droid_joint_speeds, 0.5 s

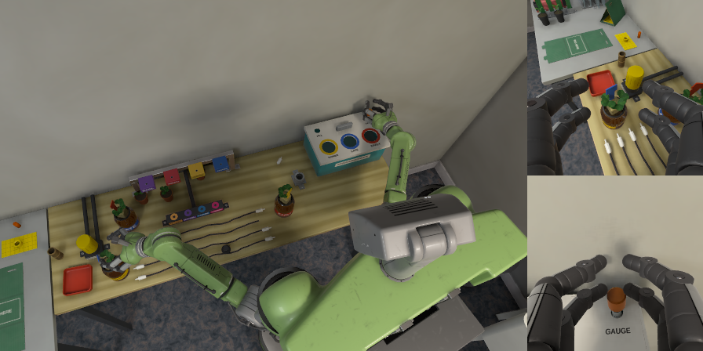R joints 45 3 32 62 62 -47 50, 629 -567 208, 92 -22 -32, -24 -97 0, 16, tips 19 -16 147, 18 16 147, -18 17 147, -18 -17 147. L joints 29 -26 75 65 137 75 -86, 524 545 282, 48 66 -57, 81 -59 0, 57, tips 18 37 147, 18 -37 147, -18 -37 147, -18 37 147. Torso joints 781. Base. Camera -3 323 1446, 40 -25 -88, -49 -87 2

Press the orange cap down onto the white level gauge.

[-0.06, 0.09, 0.21, -0.16, -0.40, -0.43, 0.58, 1.00, 0.000, 0.016, 0.000, 0.000, -0.017, 0.000, 0.000, -0.014, 0.000, 0.000, 0.014, 0.000, 0.00, 0.00, 0.00, 0.00, 0.00, 0.00, 0.00, 0.55, 0.000, 0.000, 0.000, 0.000, 0.000, 0.000, 0.000, 0.000, 0.000, 0.000, 0.000, 0.000, 0.000, 0.000, 0.000, 0.000]
